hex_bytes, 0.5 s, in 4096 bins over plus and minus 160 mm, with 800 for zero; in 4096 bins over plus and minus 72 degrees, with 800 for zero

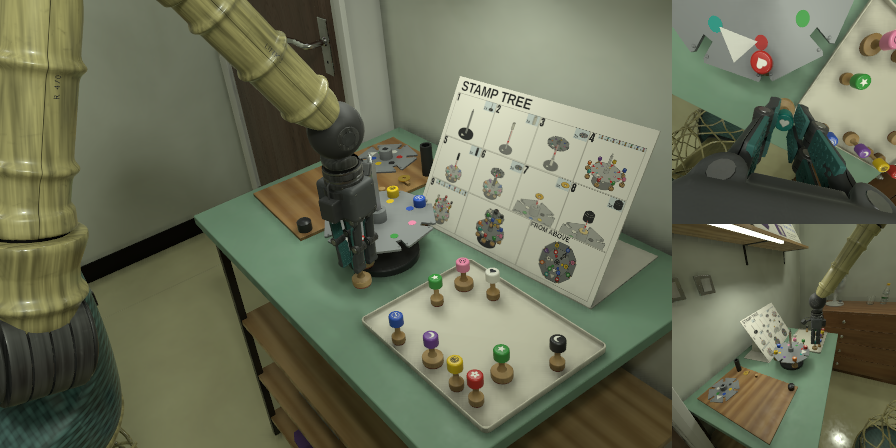R -66 661 926, 1 100 0, 74 -1 -68, 20. Base. Camera 779, -8 54 84, 99 15 0

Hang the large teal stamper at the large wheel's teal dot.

8952AA800800800800FF5800800800
